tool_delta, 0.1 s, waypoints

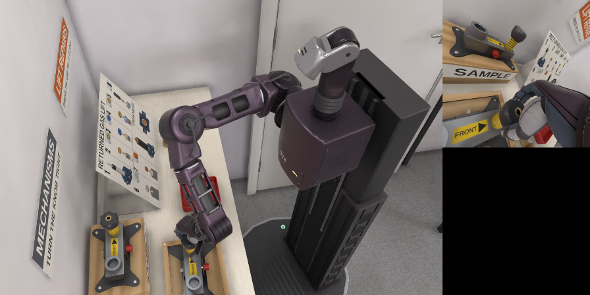R -99 1062 506, 0 100 1, -77 0 64, 44, tips 13 8 105, 20 64 105, 4 65 105, -9 35 47, -18 35 43. Base. Camera 1190, 0 78 62, 100 1 0

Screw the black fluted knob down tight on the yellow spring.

R502499500501500552493t499499500i499500500m500501500r501499501l500499501 B500500500
